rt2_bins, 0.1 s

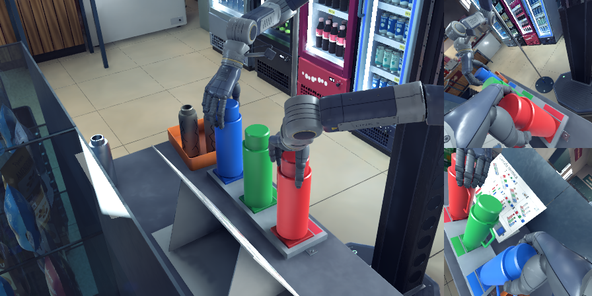R 471 -189 212, 1 0 -100, 86 50 0, 69, tips 15 3 125, 21 87 125, 4 86 125, -13 81 122, -28 82 109. L 456 111 211, 0 0 -100, 38 92 0, 69, tips 15 -6 124, 21 -91 125, 4 -90 125, -12 -84 121, -28 -86 109. Base. Camera 955 801 844, -35 -75 -55, -89 46 -6

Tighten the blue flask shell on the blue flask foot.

0 128 128 128 129 128 89 110 128 128 128 128 128 128 128 128 128 128 128 128 128 128 128 128 128 128 128 128 91 111 128 128 128 128 128 128 128 128 128 128 128 128 128 128 128 128 128 128
